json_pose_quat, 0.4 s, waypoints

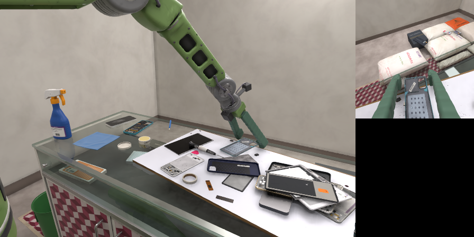R 927 -332 29, 60 -19 -77, -30 -95 0, 88. Camera 95 -535 421, 78 52 -35, 55 -84 -2
{"arm": {"position": [0.927, -0.332, 0.029], "rotation": [0.052, 0.931, -0.144, 0.332], "gripper": 0.088}}

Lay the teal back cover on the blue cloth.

{"arm": {"position": [0.928, -0.332, 0.024], "rotation": [0.050, 0.931, -0.145, 0.330]}}
